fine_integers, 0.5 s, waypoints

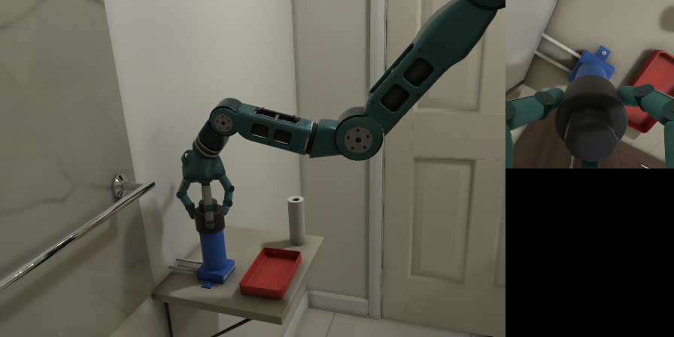R 620 83 159, 1 0 -100, -100 -2 -1, 60, tips 0 -37 152, 34 20 152, -33 19 152. Base. Camera 124 935 618, 38 -86 -34, -92 -38 -8
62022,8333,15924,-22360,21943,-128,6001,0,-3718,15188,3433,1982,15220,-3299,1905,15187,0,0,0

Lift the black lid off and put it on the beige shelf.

61947,8264,17344,-22420,21972,-31,4480,0,-2100,14685,1233,682,14417,-1300,805,14487,-10,0,-1
